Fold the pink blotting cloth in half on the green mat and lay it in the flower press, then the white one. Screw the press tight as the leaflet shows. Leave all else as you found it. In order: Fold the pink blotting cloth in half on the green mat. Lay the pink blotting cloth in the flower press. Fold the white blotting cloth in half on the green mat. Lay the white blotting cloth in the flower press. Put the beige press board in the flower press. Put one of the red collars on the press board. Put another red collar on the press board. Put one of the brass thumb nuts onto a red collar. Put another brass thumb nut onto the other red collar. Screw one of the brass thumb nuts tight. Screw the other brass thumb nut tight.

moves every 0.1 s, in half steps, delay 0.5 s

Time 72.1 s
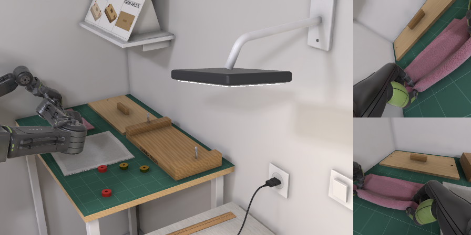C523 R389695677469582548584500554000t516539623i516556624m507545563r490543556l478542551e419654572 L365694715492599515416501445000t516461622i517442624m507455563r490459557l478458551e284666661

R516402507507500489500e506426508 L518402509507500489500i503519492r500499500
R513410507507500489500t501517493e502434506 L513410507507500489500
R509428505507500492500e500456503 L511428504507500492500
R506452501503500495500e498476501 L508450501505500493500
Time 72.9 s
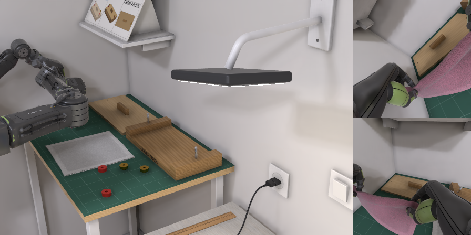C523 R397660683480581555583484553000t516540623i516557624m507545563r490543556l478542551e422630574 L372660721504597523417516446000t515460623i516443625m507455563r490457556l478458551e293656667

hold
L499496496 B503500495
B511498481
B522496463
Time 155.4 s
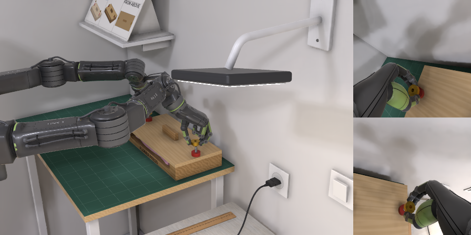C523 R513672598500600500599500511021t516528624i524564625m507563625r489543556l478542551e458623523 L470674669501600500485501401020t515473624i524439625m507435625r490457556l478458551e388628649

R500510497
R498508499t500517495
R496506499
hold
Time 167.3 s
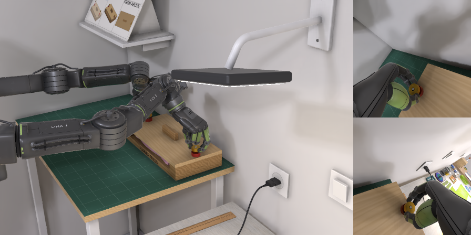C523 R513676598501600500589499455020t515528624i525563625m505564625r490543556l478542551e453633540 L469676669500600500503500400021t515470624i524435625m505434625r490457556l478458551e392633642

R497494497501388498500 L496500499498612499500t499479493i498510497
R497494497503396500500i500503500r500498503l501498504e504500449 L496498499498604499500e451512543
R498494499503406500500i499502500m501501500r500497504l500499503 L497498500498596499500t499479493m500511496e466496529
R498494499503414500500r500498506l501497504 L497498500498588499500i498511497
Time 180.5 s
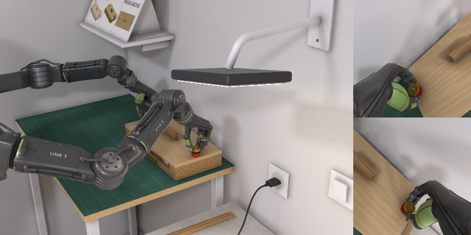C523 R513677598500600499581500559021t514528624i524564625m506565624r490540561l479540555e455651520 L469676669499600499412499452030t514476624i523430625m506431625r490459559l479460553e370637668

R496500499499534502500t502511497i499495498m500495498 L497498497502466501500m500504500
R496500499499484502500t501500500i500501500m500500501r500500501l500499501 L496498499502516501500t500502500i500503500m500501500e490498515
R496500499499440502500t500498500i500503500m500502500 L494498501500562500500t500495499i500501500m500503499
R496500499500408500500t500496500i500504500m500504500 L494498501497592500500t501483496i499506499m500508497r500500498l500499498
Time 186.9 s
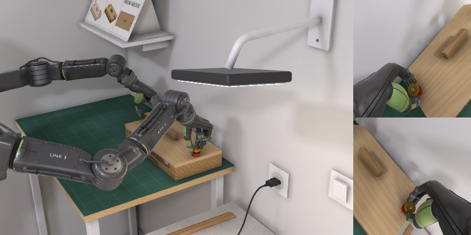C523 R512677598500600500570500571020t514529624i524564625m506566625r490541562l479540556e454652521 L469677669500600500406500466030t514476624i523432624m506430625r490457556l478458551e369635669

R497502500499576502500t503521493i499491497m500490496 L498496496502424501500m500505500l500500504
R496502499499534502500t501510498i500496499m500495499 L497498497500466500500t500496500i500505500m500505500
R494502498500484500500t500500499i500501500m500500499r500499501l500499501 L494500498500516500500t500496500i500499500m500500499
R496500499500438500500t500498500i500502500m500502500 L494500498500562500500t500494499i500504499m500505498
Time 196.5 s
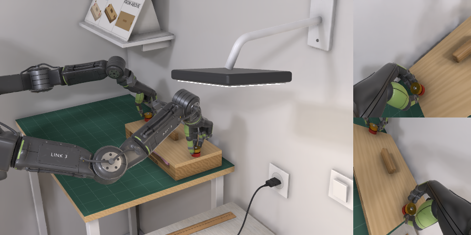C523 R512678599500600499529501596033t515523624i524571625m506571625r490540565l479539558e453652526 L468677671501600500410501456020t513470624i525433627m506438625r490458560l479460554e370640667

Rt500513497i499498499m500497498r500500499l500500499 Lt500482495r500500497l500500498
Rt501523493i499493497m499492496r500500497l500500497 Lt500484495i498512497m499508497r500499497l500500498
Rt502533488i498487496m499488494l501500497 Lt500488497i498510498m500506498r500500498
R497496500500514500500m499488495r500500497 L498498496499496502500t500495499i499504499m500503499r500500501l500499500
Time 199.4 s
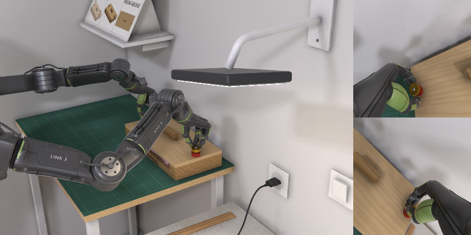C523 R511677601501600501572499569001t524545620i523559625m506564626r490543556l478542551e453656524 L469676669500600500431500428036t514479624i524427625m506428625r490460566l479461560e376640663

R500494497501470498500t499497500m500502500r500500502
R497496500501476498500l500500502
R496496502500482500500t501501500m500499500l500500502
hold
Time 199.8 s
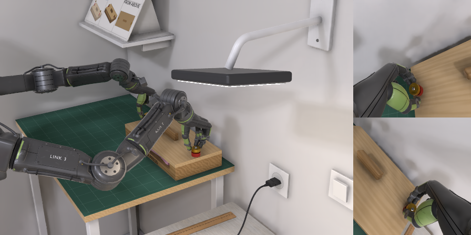C523 R512677599500600500565500576025t518528624i523568626m506569626r490541561l479540555e453655523 L469676669500600500431500428036t514479624i524427625m506428625r490460566l479461560e376640663

hold
R497498497l501499501
hold
R497494497t500498500i500503499m500502500 L497494500t501502500i500498500m500498500
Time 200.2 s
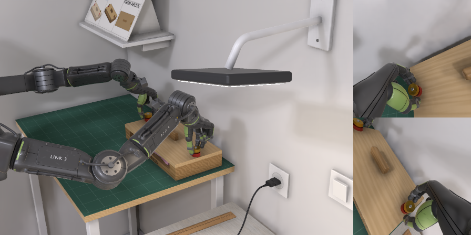C523 R513678598500600500547500588037t515520624i523572626m506573625r490540566l478540558e454653523 L469676668500600500431500428036t514479624i524427625m506428625r490460566l479461560e376640663

R497476500 L497476500
R494458498t500493500i500507500m500507500 L494458498t500508500i500493500m500492500
R485448487503502497500t500489500i500511500m500511500 L481448495501502498500t500511500i500490500m500489500e490474512
R475452471504508495500m500509500 L461450491504504495500i500491500m500491500
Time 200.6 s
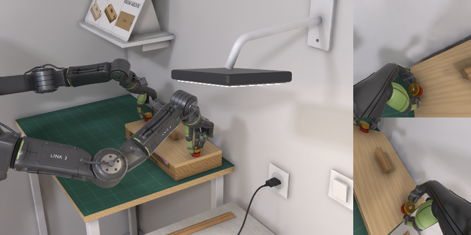C523 R513678598500600500545500589036t515521624i523572626m506572625r490540566l479539559e454653524 L469676669500600500431500428036t514479624i524427625m506428625r490460566l479461560e376640663

R457462451508516491500 L436458486509508489500
R442472436510522488500t500498500 L416470479510510485500
R434476429510526485500 L406478476510512485500
R433478431512526486500 L408478476510512485500
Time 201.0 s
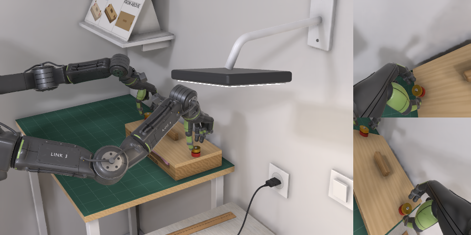C523 R512672598500600500545500589045t515517624i523577625m506577625r490540566l479539560e454651524 L468671668500600500431500428045t515483624i524423625m506423625r490460566l479461560e376638663

R446484442509520489500 L426484483507510488500
R464490459506514492500 L448490488504506493500
R481494479503508497500 L474496494503504497500
L491498498
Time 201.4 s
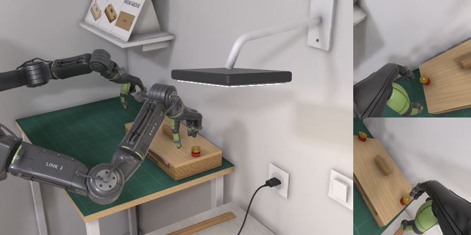C523 R502664585511599507558488581060t515509624i523584625m506584625r490540566l479539560e452658505 L452662664511599507426513434060t515491624i524416625m507416625r490460566l479461560e360637674

R500498500500500500500
L497498500
hold
hold
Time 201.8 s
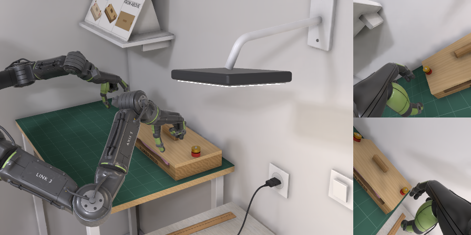C523 R494661576518598511565480573060t515509624i523585625m506584625r490540566l479539560e449662494 L441660661518598510424520438060t515491624i524416625m507416625r490460566l479461560e350639679

L499498502
L498498506e499490502
Le495492503
hold
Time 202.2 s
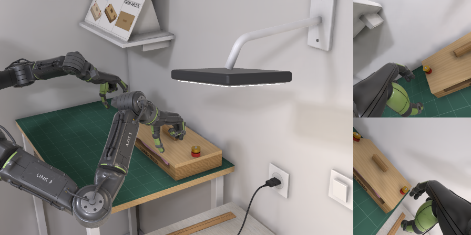C523 R494661576518598511566480573060t515509624i523585625m506584625r490540566l479539560e449662493 L441660662518598511424520439060t515491624i524416625m507416625r490460566l479461560e349639679

hold
hold
hold
hold
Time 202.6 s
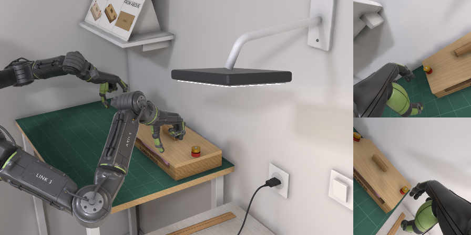C523 R494661576518598511566480573060t515509624i523585625m506584625r490540566l479539560e449662493 L441660662518598511424521439060t515491624i524416625m507416625r490460566l479461560e349638680

hold
hold
hold
hold
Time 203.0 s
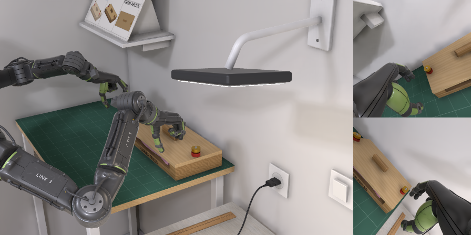C523 R494661576518598511566480573060t515509624i523585625m506584625r490540566l479539560e449662493 L441660662518598511424521439060t515491624i524416625m507416625r490460566l479461560e348638680

hold
hold
hold
hold
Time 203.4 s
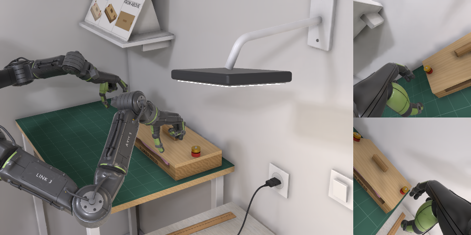C523 R494661576518598511566480573060t515509624i523585625m506584625r490540566l479539560e449662493 L441660662518598511424520439060t515491624i524416625m507416625r490460566l479461560e348638680

done
